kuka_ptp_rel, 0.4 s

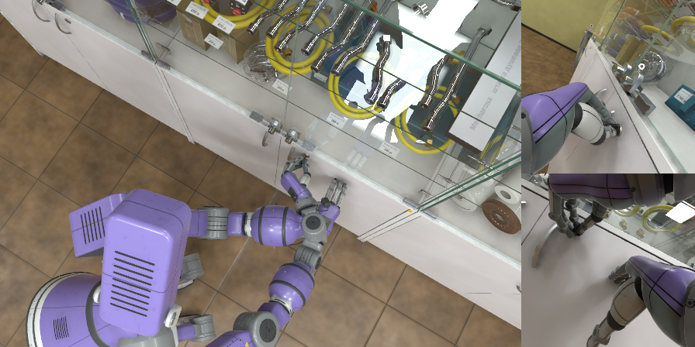R joints 84 -7 -83 30 -141 -25 -157, 640 202 205, 41 63 -65, 50 44 75, 96, tips 15 -12 123, 21 106 124, 4 106 126, -12 106 121. L joints 66 0 -19 73 116 112 -22, 577 304 310, 56 71 -42, 78 -63 -3, 0, tips 15 -40 124, 22 -53 125, 3 -55 125, -13 -49 121. Torso joints 277. Camera 360 -31 1678, 6 23 -97, 97 -25 0

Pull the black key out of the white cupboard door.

R: PTP_REL {A1 0.06, A2 -0.14, A3 -0.16, A4 -0.34, A5 -0.04, A6 -0.17, A7 0.25}
R: SET_middle({middle_x 0.1, middle_y 1.5, middle_z -0.2})
L: PTP_REL {A1 0.50, A2 -0.43, A3 0.00, A4 -0.98, A5 -0.08, A6 -0.08, A7 0.36}
